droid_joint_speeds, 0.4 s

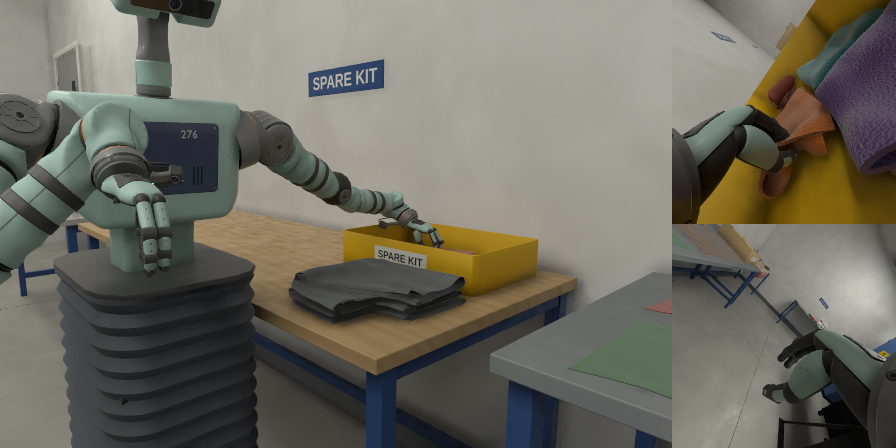R joints 41 34 -25 140 70 -150 115, 450 -169 222, 31 -4 -95, 94 -14 31, 37, tips 13 14 104, 17 64 105, 3 64 105. L joints -15 56 86 24 111 -97 -71, 75 800 27, 31 13 -94, -94 -10 -32, 6, tips 13 -31 102, 17 -49 104, 3 -50 103. Torso joints 249. Base. Camera 972 -360 349, -75 65 -16, 66 75 0

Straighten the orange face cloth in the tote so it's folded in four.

[0.00, 0.00, 0.00, 0.00, 0.00, 0.00, 0.00, 0.54, 0.000, 0.000, 0.000, 0.000, 0.000, 0.000, 0.000, 0.000, 0.000, 0.00, -0.05, -0.04, 0.15, -0.03, 0.02, 0.10, 1.00, 0.000, -0.007, -0.001, 0.000, 0.010, 0.000, 0.000, 0.006, 0.000, 0.000, 0.000, 0.000, 0.000]
